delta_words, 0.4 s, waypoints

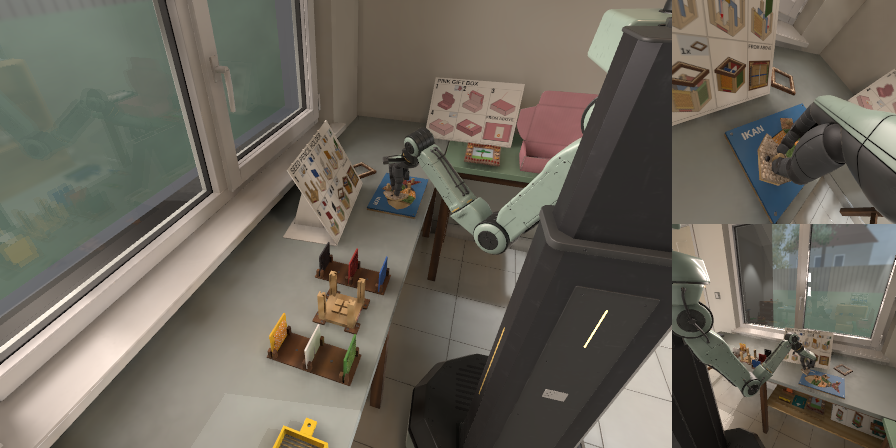R 204 686 1151, 0 100 -1, -14 1 99, 0, tips 19 43 149, 22 71 151, 8 53 83, -13 49 74. Base. Camera 779, -1 59 81, 100 2 0

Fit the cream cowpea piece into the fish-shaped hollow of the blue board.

R right 18 down 36 away 25 cw 2t500506498i501495499m500500501r500499501 B500500500
